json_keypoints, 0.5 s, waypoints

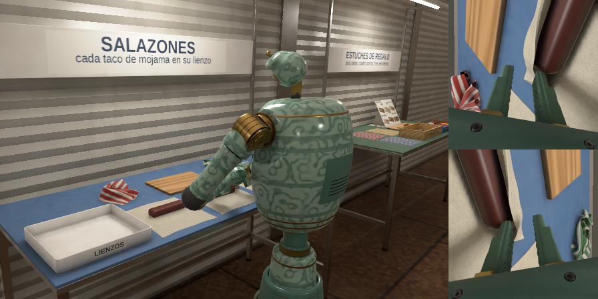R 432 -86 58, 82 1 -57, 57 1 82, 24. L 434 86 56, 82 2 -57, -57 -1 -82, 24. Base. Camera -778 1165 643, 70 -68 -24, -69 -72 2
{"right": {"points": [334.1, -87.6, 127.0, 419.9, -86.4, 40.2, 445.0, -85.8, 76.1]}, "left": {"points": [335.2, 83.7, 124.5, 421.6, 86.0, 38.4, 446.3, 86.3, 74.2]}, "base": [0.0, 0.0, 0.000]}

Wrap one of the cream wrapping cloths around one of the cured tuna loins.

{"right": {"points": [337.3, -88.2, 134.5, 419.3, -87.2, 42.4, 451.7, -86.4, 88.7]}, "left": {"points": [338.2, 83.6, 131.3, 420.9, 85.9, 39.8, 452.9, 86.3, 86.0]}, "base": [-0.1, 0.1, 0.000]}
